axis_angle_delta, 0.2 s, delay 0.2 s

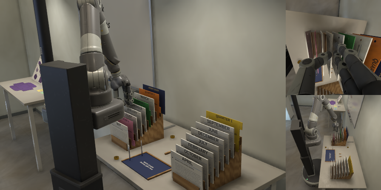R 484 233 251, 26 -7 -96, 93 -24 27, 3, tips 0 -17 175, 30 12 189, 0 9 189, -30 12 189. Base. Camera -889 -1152 861, 71 64 -28, 66 -75 -6

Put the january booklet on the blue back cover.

position: 0.0 0.0 -2.6; gripper: 0.3; thumb: 0.0 0.0 0.0; index: 0.0 0.0 0.0; middle: 0.0 0.6 0.1; ring: 0.0 0.0 0.0
base: 0.0 0.0 0.0
